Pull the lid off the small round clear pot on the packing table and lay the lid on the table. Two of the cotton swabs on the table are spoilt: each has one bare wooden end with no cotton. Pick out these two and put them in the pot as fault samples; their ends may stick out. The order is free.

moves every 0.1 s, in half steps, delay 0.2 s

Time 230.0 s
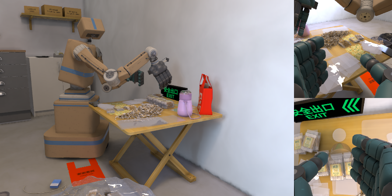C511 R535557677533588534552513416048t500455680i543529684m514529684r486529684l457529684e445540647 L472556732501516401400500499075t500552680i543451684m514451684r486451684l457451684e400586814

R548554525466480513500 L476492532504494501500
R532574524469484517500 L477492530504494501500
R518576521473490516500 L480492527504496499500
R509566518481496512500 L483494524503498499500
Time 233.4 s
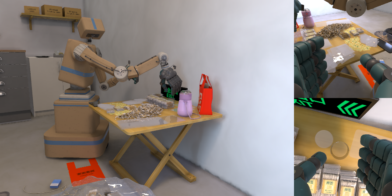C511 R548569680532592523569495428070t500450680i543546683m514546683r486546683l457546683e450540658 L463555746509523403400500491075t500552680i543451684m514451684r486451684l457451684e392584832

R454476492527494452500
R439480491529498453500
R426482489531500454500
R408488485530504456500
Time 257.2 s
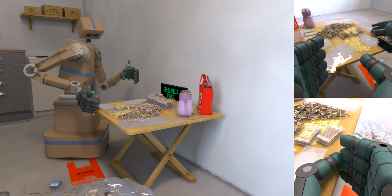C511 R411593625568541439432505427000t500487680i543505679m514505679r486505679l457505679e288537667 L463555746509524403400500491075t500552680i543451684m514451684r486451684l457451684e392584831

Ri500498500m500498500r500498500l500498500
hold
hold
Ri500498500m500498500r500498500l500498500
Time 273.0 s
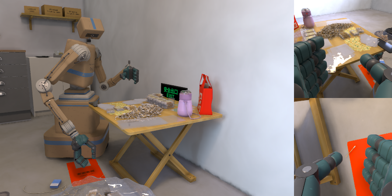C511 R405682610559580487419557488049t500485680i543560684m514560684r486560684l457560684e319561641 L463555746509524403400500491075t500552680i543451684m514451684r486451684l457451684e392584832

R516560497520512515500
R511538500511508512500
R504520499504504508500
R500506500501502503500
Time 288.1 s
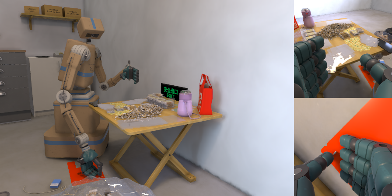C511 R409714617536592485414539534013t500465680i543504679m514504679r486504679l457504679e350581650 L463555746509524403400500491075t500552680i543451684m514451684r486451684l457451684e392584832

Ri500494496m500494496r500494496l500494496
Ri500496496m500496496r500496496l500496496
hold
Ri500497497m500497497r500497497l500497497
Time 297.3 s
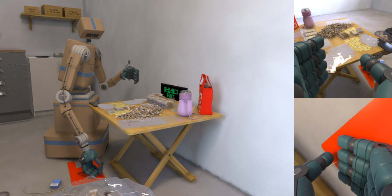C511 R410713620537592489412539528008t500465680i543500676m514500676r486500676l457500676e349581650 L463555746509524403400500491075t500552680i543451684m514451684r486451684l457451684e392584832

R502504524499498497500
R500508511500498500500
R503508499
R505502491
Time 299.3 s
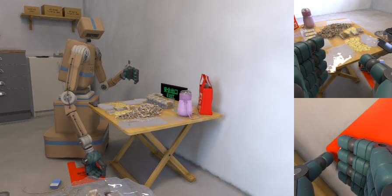C511 R416716618537592486414539532008t500465680i543500676m514500676r486500676l457500676e358583651 L463555746509524403400500491075t500552680i543451684m514451684r486451684l457451684e392584832

R506496494500504500500
R504496495
hold
hold
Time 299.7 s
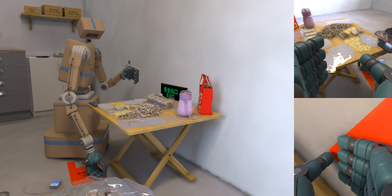C511 R418716616537592486415539535008t500465680i543500676m514500676r486500676l457500676e360584650 L463555746509524403400500491075t500552680i543451684m514451684r486451684l457451684e392584832

hold
hold
hold
hold
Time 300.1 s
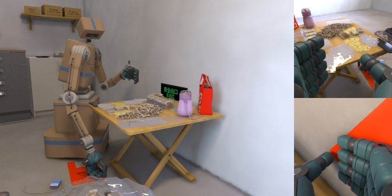C511 R418716616537592485415539535008t500465680i543500676m514500676r486500676l457500676e361584650 L463555746509524403400500491075t500552680i543451684m514451684r486451684l457451684e392584832

R496496499
R493496495
R493496491498498499500
R495496490
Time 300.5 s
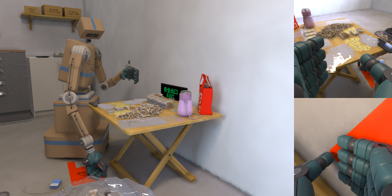C511 R418717616537592485415539535008t500465680i543500676m514500676r486500676l457500676e361584650 L463555746509524403400500491075t500552680i543451684m514451684r486451684l457451684e392584832

R498498493
R499500497
hold
R500498500
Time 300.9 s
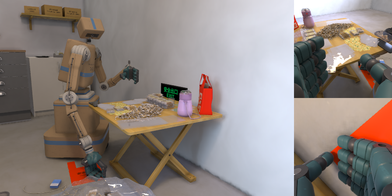C511 R417717614537592485415540534008t500465680i543500676m514500676r486500676l457500676e361583649 L463555746509524403400500491075t500552680i543451684m514451684r486451684l457451684e392584832

hold
hold
R501498503499500497500
R499498502498500495500
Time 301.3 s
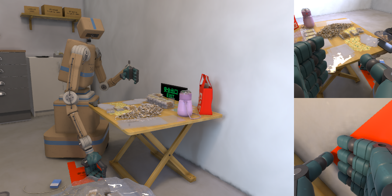C511 R417717614537592485415540534008t500465680i543499675m514499675r486499675l457499675e362583649 L463555746509524403400500491075t500552680i543451684m514451684r486451684l457451684e392584832

hold
hold
R500498500
hold
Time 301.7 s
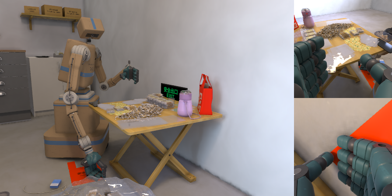C511 R417717614539591484416542533008t500465680i543499675m514499675r486499675l457499675e362584650 L463555746509524403400500491075t500552680i543451684m514451684r486451684l457451684e392584832

hold
Rt500510501
Rt500509502
Rt500510501
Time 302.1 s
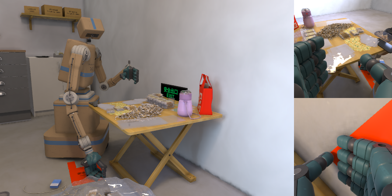C511 R417717614539591484416542534006t500467680i543499675m514499675r486499675l457499675e362584650 L463555746509524403400500491075t500552680i543451684m514451684r486451684l457451684e392584832

Rt500511500
hold
hold
hold
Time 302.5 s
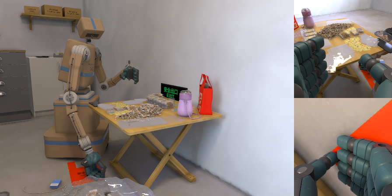C511 R417717614539591484416542534000t500477681i543499675m514499675r486499675l457499675e362584650 L463555746509524403400500491075t500552680i543451684m514451684r486451684l457451684e392584832

hold
hold
Rt500508498
hold
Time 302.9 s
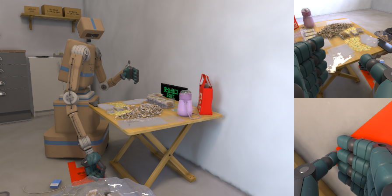C511 R417717614539591484416542533000t500479681i543499675m514499675r486499675l457499675e362584650 L463555746509524403400500491075t500552680i543451684m514451684r486451684l457451684e392584832

hold
hold
Rt500506499
hold
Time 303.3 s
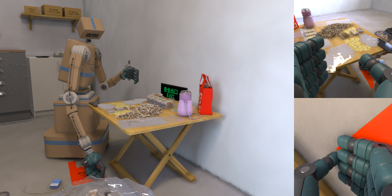C511 R418717614540590484416543533000t500481681i543500676m514500676r486500676l457500676e362584650 L463555746509524403400500491075t500552680i543451684m514451684r486451684l457451684e392584832

hold
hold
hold
Ri500495496m500495496r500495496l500495496
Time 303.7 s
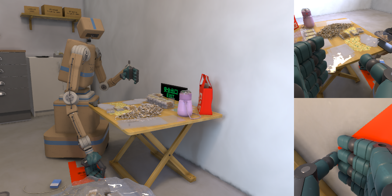C511 R418717614540590484416543533000t500482681i543500676m514500676r486500676l457500676e362584650 L463555746509524403400500491075t500552680i543451684m514451684r486451684l457451684e392584831

hold
Rt500508498i500495496m500495496r500495496l500495496
Rt500514495i500493495m500493495r500493495l500493495
Rt500517494i500492495m500492495r500492495l500492495
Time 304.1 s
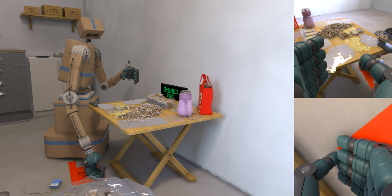C511 R417717614540590484416543533000t500481681i543498674m514499674r486498674l457498674e362584650 L463555746509524403400500491075t500552680i543451684m514451684r486451684l457451684e392584831

Rt500518493i500491494m500490494r500491494l500491494
Rt500519491i500490493m500490493r500490493l500490493
hold
Ri500490493m500490493r500490493l500490493
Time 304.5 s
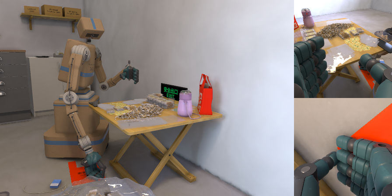C511 R417717614540590484416543533000t500481681i543498673m514498674r486498673l457498673e362584650 L463555746509524403400500491075t500552680i543451684m514451684r486451684l457451684e392584831

Rt500509498i500497499m500497499r500498499l500498499
Rt500513497i500496498m500496498r500496498l500496498
Ri500494497m500494497r500494497l500495497
Rt500515496i500492495m500492495r500492495l500492495
R497498501t500516495i500490494m500490494r500490494l500491494
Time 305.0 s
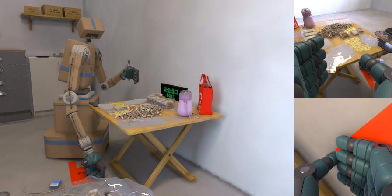C511 R417717614540590484416543533000t500480681i543498673m514498674r486498673l457498673e362584650 L463555746509524403400500491075t500552680i543451684m514451684r486451684l457451684e392584832

R496492501499498502500t500511496i500496497m500496497r500496497l500496497
R494486500500496500500t500508497i500499499m500499499r500499499l500499499
R499484497t500506498i500500499m500500499r500500499l500500499
R498490499500498500500i500500499m500500499r500500499l500500499
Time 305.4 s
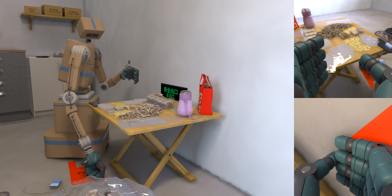C511 R417716614539591484415542532000t500482681i543495672m514495672r486495672l457495672e359583649 L463555746509524403400500491075t500552680i543451684m514451684r486451684l457451684e392584832

hold
Rt500505498i500499500m500499500r500499500l500499500
Rt500492498i500503503m500503503r500503503l500503503
hold
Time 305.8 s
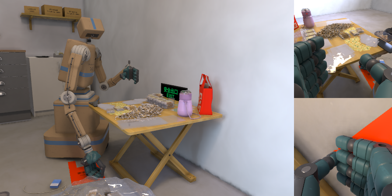C511 R417715614540591485415543531000t500482681i543497672m514497672r486497672l457497672e358583649 L463555746509524403400500491075t500552680i543451684m514451684r486451684l457451684e392584832

Rt500491499i500503503m500503503r500503503l500503503
Rt500489500i500503503m500503503r500503503l500503503
Rt500489500
hold
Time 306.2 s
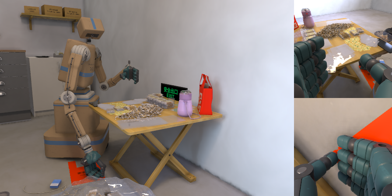C511 R417715614540590485415543531000t500475680i543500675m514500675r486500675l457500675e358583649 L463555746509524403400500491075t500552680i543451684m514451684r486451684l457451684e392584832

hold
Rt500497500
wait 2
R493492502500496500500
R487490502500490500500
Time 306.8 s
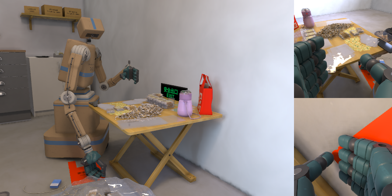C511 R417715614540590485415543531010t500466680i543501677m514501677r486501677l457501677e358583649 L463555746509524403400500491075t500552680i543451684m514451684r486451684l457451684e392584832

R480492503499486502500
R479496505501484503500
R479498505502486501500
R484498503500490500500
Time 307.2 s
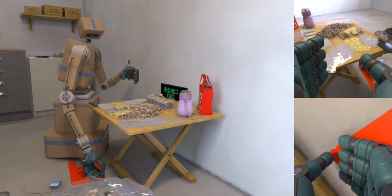C511 R414714614540591488413542526010t500465680i543501677m514501677r486501677l457501677e355582648 L463555746509524403400500491075t500552680i543451684m514451684r486451684l457451684e392584832

R491498501500494500500
R498496499
hold
hold
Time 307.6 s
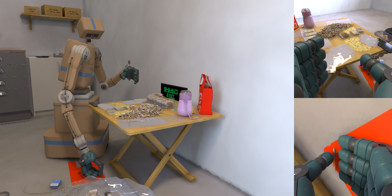C511 R411714615540591492411541519010t500465680i543501677m514501677r486501677l457501677e354581648 L463555746509524403400500491075t500552680i543451684m514451684r486451684l457451684e392584832

R505498498
R508500494
R513500492499500502500
R512500491
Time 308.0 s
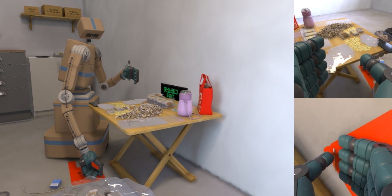C511 R411714615541591492411541519010t500465680i543501677m514501677r486501677l457501677e355582647 L463555746509524403400500491075t500552680i543451684m514451684r486451684l457451684e392584832

R513500492
R509502493
R512500496
R505500498
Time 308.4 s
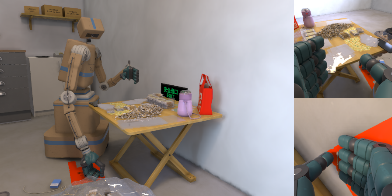C511 R414715613540591492411541519010t500465680i543501677m514501677r486501677l457501677e359582647 L463555746509524403400500491075t500552680i543451684m514451684r486451684l457451684e392584832

R504500499
R502500501
R500500500497500501500
hold
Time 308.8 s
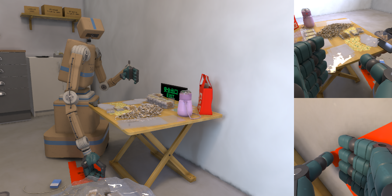C511 R415716612540591492411541519010t500465680i543501677m514501677r486501677l457501677e363582647 L463555746509524403400500491075t500552680i543451684m514451684r486451684l457451684e392584832

hold
hold
Rt500508502
hold
Rt500509502
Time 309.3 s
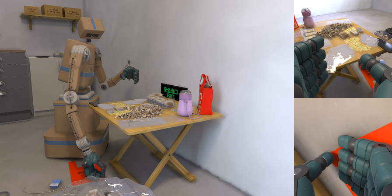C511 R416716612539591491410540519009t500465680i543501677m514501677r486501677l457501677e363583647 L463555746509524403400500491075t500552680i543451684m514451684r486451684l457451684e392584832

Rt500511500
Rt500513499
Rt500512499
Rt500508499
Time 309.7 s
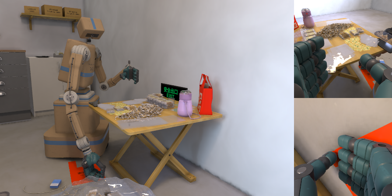C511 R416716612539591491410540519000t500476682i543501677m514501677r486501677l457501677e363583647 L463555746509524403400500491075t500552680i543451684m514451684r486451684l457451684e392584832

hold
Ri500502501m500502501r500502501l500502501
Rt500503499i500503502m500503502r500503502l500503502
Ri500504502m500504502r500504502l500504502
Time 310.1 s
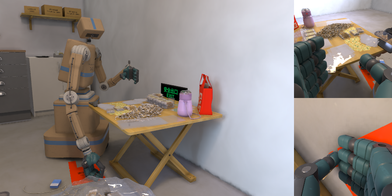C511 R416716612539591491410540519000t500483681i543501677m514501677r486501677l457501677e363583647 L463555746509524403400500491075t500552680i543451684m514451684r486451684l457451684e392584832

Ri500504502m500504502r500504502l500504502
Ri500504502m500504502r500504502l500504502
hold
Rm500503502r500503502
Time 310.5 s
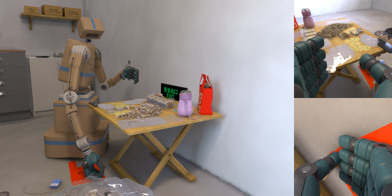C511 R416716612540591492411541519000t500483681i543502677m514502677r486502677l457502677e363582647 L463555746509524403400500491075t500552680i543451684m514451684r486451684l457451684e392584832

Ri500503502m500502502l500503502
Ri500502502r500502502l500502502
Ri500501501m500501501r500501501
R497502501i500501501m500501501r500501501l500501501
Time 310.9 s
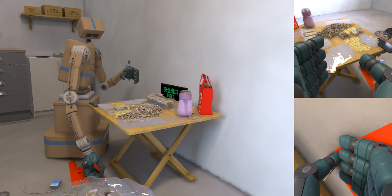C511 R416716612540591492411541519000t500484681i543503678m514503678r486503678l457502678e363582647 L463555746509524403400500491075t500552680i543451684m514451684r486451684l457451684e392584831

Ri500501500m500501500r500501500
Ri500501500l500501500
Rm500501500r500501500
Ri500501500m500501500r500501500
